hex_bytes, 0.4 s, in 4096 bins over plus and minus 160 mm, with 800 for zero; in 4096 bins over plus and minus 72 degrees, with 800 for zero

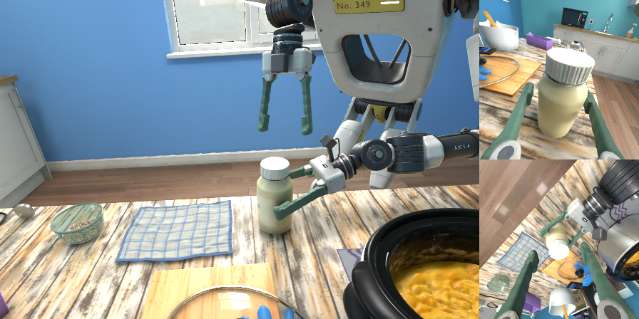R 88 234 613, -6 97 -25, 84 -9 -53, 92. L 57 391 566, -94 30 -17, -18 0 98, 108. Camera 1234, -2 45 89, 100 5 0

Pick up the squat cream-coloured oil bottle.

8008008008008008004218078017FE7FF7FB7F7737
